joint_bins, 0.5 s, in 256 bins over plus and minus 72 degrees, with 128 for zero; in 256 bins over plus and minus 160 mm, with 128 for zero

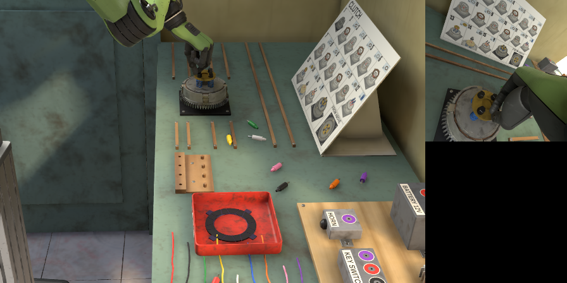R joints -1 37 88 -98 105, 354 -508 107, -2 -3 -100, -31 -95 3, 0, tips 10 39 122, 18 44 120, 7 44 65, -10 42 58. Torso joints 918. Base. Camera -1149 -602 814, 85 3 -53, 5 -100 3

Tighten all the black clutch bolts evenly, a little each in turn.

124 132 136 138 100 22 128 123 129 127 136 130 127 128 132 128 126 132 128 128 128 128
